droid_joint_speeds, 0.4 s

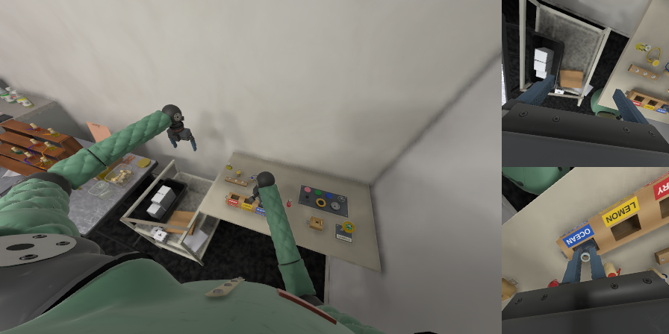R joints 6 -5 -28 99 -2 -107 50, 598 58 67, -1 0 -100, 38 92 0, 17. L joints 34 60 -38 95 65 -92 22, 741 543 260, 0 0 -100, 0 -100 0, 110. Torso joints 945. Base. Camera 137 24 905, 64 14 -76, 22 -98 0

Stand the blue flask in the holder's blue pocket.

[-0.01, 0.01, 0.00, 0.01, 0.00, 0.02, 0.00, 0.64, 0.00, 0.00, 0.00, 0.00, 0.00, 0.00, 0.00, 0.00, 0.000, 0.000, 0.000, 0.000]
